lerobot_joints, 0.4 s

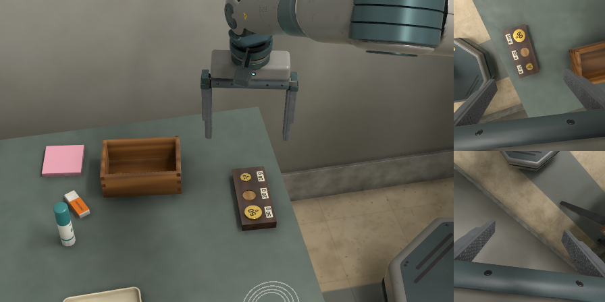R joints 95 6 -85 99 -84 95 -87, 515 86 191, 0 0 -100, 0 100 0, 128. L joints -5 121 -17 118 109 -57 -27, 407 552 150, 0 0 -100, 72 69 0, 128. Torso joints 662. Camera -227 1238 1057, 49 -49 -72, -70 -71 1
{"right_j1.pos": 95.5, "right_j2.pos": 6.1, "right_j3.pos": -85.1, "right_j4.pos": 98.7, "right_j5.pos": -83.9, "right_j6.pos": 94.6, "right_j7.pos": -86.9, "right_grip.pos": 100, "left_j1.pos": -5.2, "left_j2.pos": 120.8, "left_j3.pos": -17.3, "left_j4.pos": 118.3, "left_j5.pos": 109.5, "left_j6.pos": -57.2, "left_j7.pos": -27.0, "left_grip.pos": 100, "t1.pos": 661.9}

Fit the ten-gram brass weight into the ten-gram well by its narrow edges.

{"done": true}
